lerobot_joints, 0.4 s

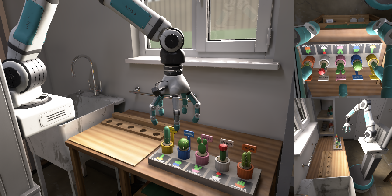R joints 63 24 105 1 51 -97, 300 -459 1090, 1 1 -100, 83 56 1, 120, tips 0 -68 147, 65 -21 147, 40 55 147, -40 55 147, -64 -21 147. Torso joints 792. Base. Camera -298 -796 1383, 76 57 -31, 58 -81 -7
{"j1.pos": 62.7, "j2.pos": 23.8, "j3.pos": 105.2, "j4.pos": 0.7, "j5.pos": 51.1, "j6.pos": -97.4, "grip.pos": 76, "thumb_x.pos": 0.0, "thumb_y.pos": -67.7, "thumb_z.pos": 146.9, "index_x.pos": 64.5, "index_y.pos": -20.9, "index_z.pos": 147.0, "middle_x.pos": 40.1, "middle_y.pos": 55.1, "middle_z.pos": 146.8, "ring_x.pos": -40.1, "ring_y.pos": 55.2, "ring_z.pos": 146.8, "little_x.pos": -63.9, "little_y.pos": -20.7, "little_z.pos": 146.5, "t1.pos": 792.1, "forward.pos": 0.0, "left.pos": 0.0, "turn_left.pos": 0.0}

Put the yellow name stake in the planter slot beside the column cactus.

{"j1.pos": 63.1, "j2.pos": 23.6, "j3.pos": 105.1, "j4.pos": 0.0, "j5.pos": 51.2, "j6.pos": -98.8, "grip.pos": 76, "thumb_x.pos": 0.0, "thumb_y.pos": -67.1, "thumb_z.pos": 146.9, "index_x.pos": 64.9, "index_y.pos": -21.0, "index_z.pos": 147.0, "middle_x.pos": 40.5, "middle_y.pos": 55.4, "middle_z.pos": 146.7, "ring_x.pos": -40.4, "ring_y.pos": 55.4, "ring_z.pos": 146.8, "little_x.pos": -64.3, "little_y.pos": -21.0, "little_z.pos": 146.5, "t1.pos": 792.1, "forward.pos": 0.0, "left.pos": -0.2, "turn_left.pos": 0.0}
